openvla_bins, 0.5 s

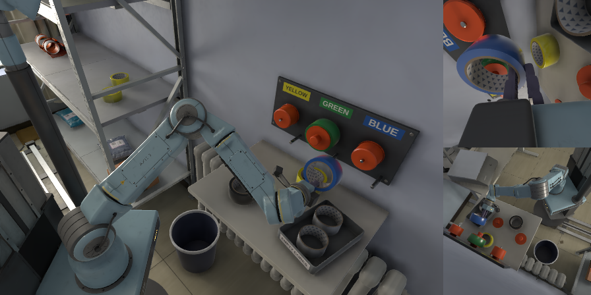R 280 113 828, 70 -19 69, -22 86 46, 13. Base. Camera 746, 1 -77 -63

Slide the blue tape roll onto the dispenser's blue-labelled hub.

196 113 115 165 154 99 0 128 128 128
